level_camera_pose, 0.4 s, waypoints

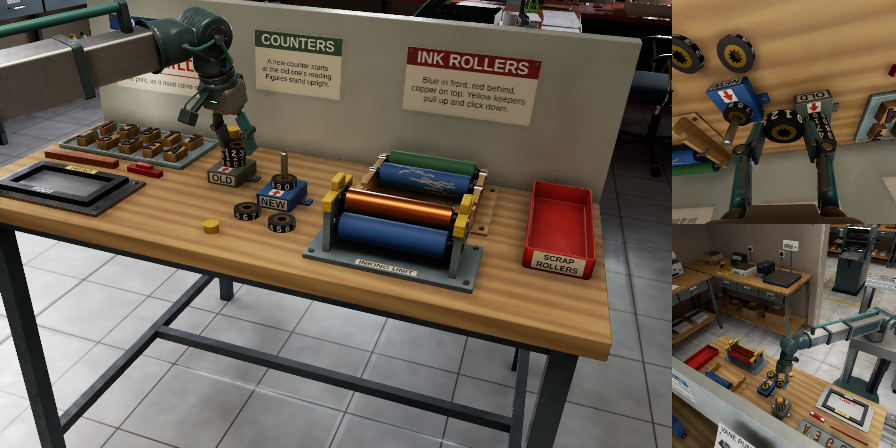R -172 419 1101, 16 95 28, -87 0 49, 49. Base. Camera 1388, 2 47 88, 100 -4 0
R457605525516595528413500549049 B500500500

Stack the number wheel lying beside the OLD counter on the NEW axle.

R478600522504594532401500514039
